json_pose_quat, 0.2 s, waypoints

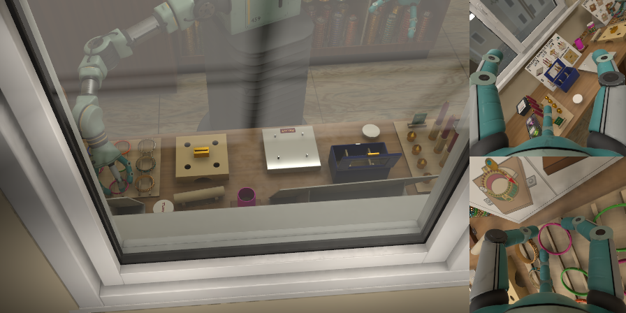R 447 -669 33, 50 9 -86, -85 -15 -51, 50, tips 0 -25 142, 35 12 145, -35 12 145. L 434 273 350, 60 -79 -7, -79 -59 -15, 142, tips 0 82 147, 71 -41 147, -71 -41 147. Base. Camera 1416 -694 1294, -57 24 -78, 41 91 -2
{"right": {"position": [0.447, -0.669, 0.033], "rotation": [0.202, -0.737, 0.622, -0.171], "gripper": 0.050, "thumb": [0.000, -0.025, 0.142], "index": [0.035, 0.012, 0.145], "middle": [-0.035, 0.012, 0.145]}, "left": {"position": [0.434, 0.273, 0.350], "rotation": [0.255, 0.629, -0.374, 0.632], "gripper": 0.142, "thumb": [0.000, 0.082, 0.147], "index": [0.071, -0.041, 0.147], "middle": [-0.071, -0.041, 0.147]}, "base": [0.000, 0.000, 0.000]}

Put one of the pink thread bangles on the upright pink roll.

{"right": {"position": [0.446, -0.668, 0.038], "gripper": 0.063, "thumb": [0.000, -0.040, 0.147], "index": [0.035, 0.020, 0.147], "middle": [-0.036, 0.018, 0.147]}, "left": {"rotation": [0.254, 0.629, -0.375, 0.632]}}
